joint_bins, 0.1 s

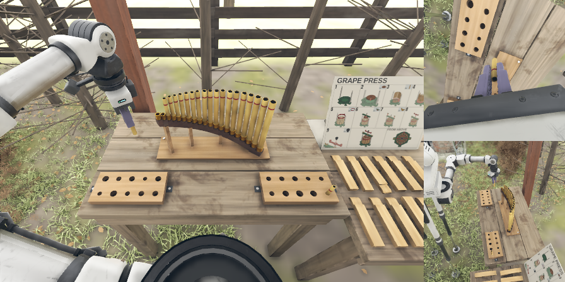R joints -83 107 83 102 71 93 -145, 665 237 243, 0 0 -100, 83 56 0, 11. Torso joints 601. Base. Head 0 49. Camera 248 0 630, 66 0 -75, 0 -100 0

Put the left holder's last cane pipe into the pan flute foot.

139 132 128 121 125 130 124 0 128 128 128 128 128 128
